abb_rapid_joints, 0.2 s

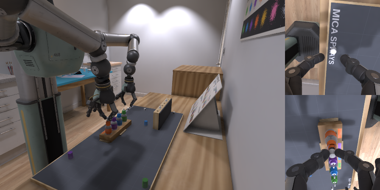R joints 108 30 -119 121 -54 7 0, 417 -71 128, -6 19 -98, -100 0 6, 8, tips 0 -14 144, 23 88 140, 0 11 146, -23 88 140. L joints 97 63 -120 133 -71 -11 -23, 336 288 61, -5 0 -100, 100 1 -5, 28, tips 0 24 145, 23 -103 129, 0 -22 146, -23 -103 129. Torso joints 753. Base. Camera 815 -634 440, -36 89 -29, 92 38 2
T_ROB_R: MoveAbsJ [107.7,29.8,-118.9,121.1,-54.3,6.7,-0.4], vmax, fine, tool0;
T_ROB_R: g_MoveTo 7.8;
T_ROB_R: Set_thumb [0.0,-14.1,144.4];
T_ROB_R: Set_index [23.0,87.8,139.7];
T_ROB_R: Set_middle [0.0,11.5,146.1];
T_ROB_R: Set_ring [-23.0,87.9,140.1];
T_ROB_L: MoveAbsJ [96.6,63.0,-120.4,133.0,-70.6,-11.4,-22.8], vmax, fine, tool0;
T_ROB_L: g_MoveTo 28.2;
T_ROB_L: Set_thumb [0.0,23.6,144.8];
T_ROB_L: Set_index [23.0,-102.8,129.1];
T_ROB_L: Set_middle [0.0,-22.4,146.1];
T_ROB_L: Set_ring [-23.0,-102.5,129.0];
Set_torso [752.9];
Set_base [0.0,0.0,0.0];

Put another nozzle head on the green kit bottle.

T_ROB_R: MoveAbsJ [107.6,29.9,-119.0,121.1,-54.3,6.6,-0.5], vmax, fine, tool0;
T_ROB_R: g_MoveTo 0.0;
T_ROB_R: Set_thumb [0.0,-10.9,143.3];
T_ROB_R: Set_index [23.0,87.9,139.6];
T_ROB_R: Set_middle [0.0,5.5,144.1];
T_ROB_R: Set_ring [-23.0,88.3,139.9];
T_ROB_L: MoveAbsJ [95.7,62.8,-120.7,132.6,-69.9,-12.7,-23.1], vmax, fine, tool0;
T_ROB_L: g_MoveTo 17.8;
T_ROB_L: Set_thumb [0.0,22.6,144.8];
T_ROB_L: Set_index [23.0,-101.8,129.1];
T_ROB_L: Set_middle [0.0,-21.4,146.1];
T_ROB_L: Set_ring [-23.0,-103.5,129.0];
Set_base [0.0,-0.1,0.0];
